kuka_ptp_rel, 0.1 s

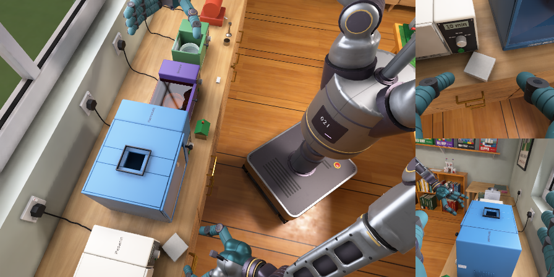R joints 60 31 7 88 64 89 -50, 647 -538 541, 64 77 -7, 77 -63 10, 202, tips 0 -119 232, 37 116 235, 0 116 235, -37 116 235. L joints 4 63 -17 77 -107 -40 141, 928 116 156, 43 -60 -67, -82 -57 -2, 111, tips 0 72 232, 37 -164 207, 0 -67 235, -37 -164 207. Torso joints 221. Camera 930 168 1159, -25 -37 -89, -84 54 1

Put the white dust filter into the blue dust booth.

L: PTP_REL {A1 -0.79, A2 3.40, A3 -1.88, A4 -4.87, A5 -2.04, A6 -1.47, A7 4.10}
L: GRIP(107.2)
L: SET_thumb({thumb_x 0.0, thumb_y 1.3, thumb_z 0.0})
L: SET_index({index_x 0.0, index_y -2.3, index_z -1.3})
L: SET_middle({middle_x 0.0, middle_y -9.7, middle_z 0.1})
L: SET_ring({ring_x 0.0, ring_y -2.3, ring_z -1.3})
